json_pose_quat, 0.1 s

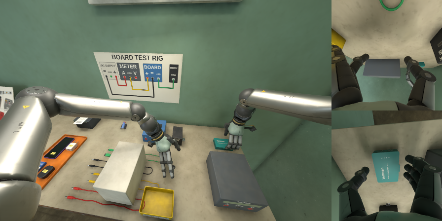R 633 -275 55, 0 1 -100, -100 -6 0, 84, tips 0 -52 145, 23 50 147, 0 49 147, -23 49 147. L 458 25 71, -9 -57 -82, 99 -16 0, 84, tips 0 52 145, 23 -100 131, 0 -50 147, -23 -102 129. Base. Camera 141 16 595, 79 15 -59, 18 -98 0
{"right": {"position": [0.633, -0.275, 0.055], "rotation": [0.002, -0.727, 0.687, 0.002], "gripper": 0.084, "thumb": [0.000, -0.052, 0.145], "index": [0.023, 0.050, 0.147], "middle": [0.000, 0.049, 0.147], "ring": [-0.023, 0.049, 0.147]}, "left": {"position": [0.458, 0.025, 0.071], "rotation": [0.197, 0.725, 0.618, -0.231], "gripper": 0.084, "thumb": [0.000, 0.052, 0.145], "index": [0.023, -0.100, 0.131], "middle": [0.000, -0.050, 0.147], "ring": [-0.023, -0.102, 0.129]}, "base": [0.000, 0.000, 0.000]}

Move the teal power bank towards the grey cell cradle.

{"right": {"position": [0.634, -0.275, 0.033], "rotation": [0.004, -0.726, 0.687, 0.005], "thumb": [0.000, -0.051, 0.145], "middle": [0.000, 0.050, 0.147], "ring": [-0.023, 0.050, 0.147]}, "left": {"index": [0.023, -0.103, 0.129], "middle": [0.000, -0.050, 0.146], "ring": [-0.023, -0.102, 0.130]}}
